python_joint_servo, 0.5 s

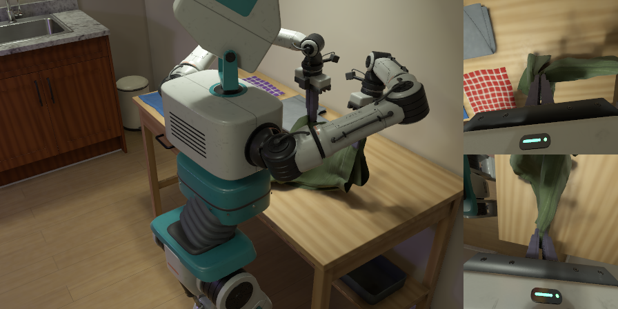R joints 115 29 -109 87 120 -91 -33, 459 -146 1015, -17 1 -99, 98 -8 -17, 8. L joints 116 22 -105 93 -70 82 -118, 473 67 1019, 7 -1 -100, -9 -100 0, 4. Torso joints 350. Base. Camera -613 -928 1771, 51 68 -53, 79 -61 -2
right.servo_j([2.009, 0.513, -1.909, 1.514, 2.100, -1.580, -0.573])
right.gripper.move(0.008)
left.servo_j([2.019, 0.375, -1.830, 1.615, -1.224, 1.439, -2.056])
left.gripper.move(0.004)
torso.move(0.350)
base.move(0.000, 0.000, 0.000)

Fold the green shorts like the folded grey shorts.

right.servo_j([1.923, 0.497, -1.931, 1.432, 2.000, -1.510, -0.641])
right.gripper.move(0.005)
left.servo_j([1.952, 0.316, -1.858, 1.519, -1.313, 1.368, -2.085])
left.gripper.move(0.000)
